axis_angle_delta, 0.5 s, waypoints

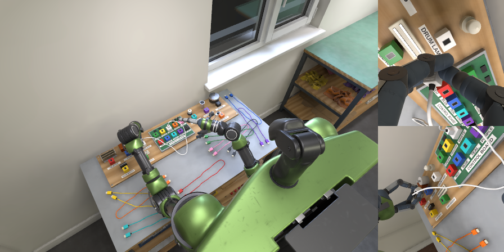R 562 -70 1024, 69 37 -62, -44 -46 -77, 126, tips 0 -75 145, 12 74 146, -12 74 146. L 717 165 927, 17 -12 -98, 81 -54 21, 0, tips 0 5 142, 12 4 143, -12 -19 148. Base. Camera -52 329 1995, 51 -33 -79, -56 -83 -2

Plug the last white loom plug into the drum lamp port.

right thumb: 0.0 0.0 0.0; index: 0.0 0.0 0.0; middle: 0.0 -0.1 0.0
left position: -6.9 0.6 0.4; rotation: 0.89 -0.43 -0.17 22.9; thumb: 0.0 -1.9 -1.1; index: 0.0 1.1 -0.6; middle: 0.0 2.6 -1.1
base: 0.0 0.0 0.0
